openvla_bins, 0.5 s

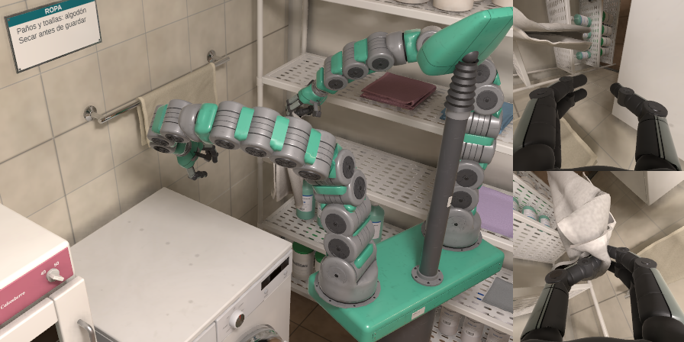R 126 -187 2001, -46 44 78, -88 -9 -47, 1, tips 0 -4 142, 12 15 147, -12 14 148. L -148 -16 1844, 39 34 85, -43 89 -16, 33, tips 0 26 145, 12 -24 146, -12 -25 147. Camera 2051, 0 -85 -53

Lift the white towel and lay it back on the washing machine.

128 128 128 128 128 128 0 128 128 128 128 128 128 128 128 128 128 128 128 128 128 128 67 128 128 128 128 128 128 128 128 128
